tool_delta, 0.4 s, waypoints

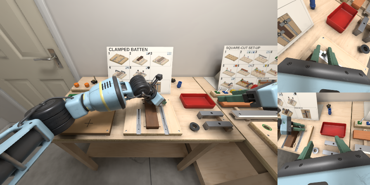R 341 233 257, -26 70 67, 93 0 37, 72. L 133 370 369, 62 71 33, 46 1 -89, 24. Base. Head 0 40. Camera 421, 0 64 77, 100 0 0

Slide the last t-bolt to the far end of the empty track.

R500500500 L575499398500500500500 B501502500 E500500
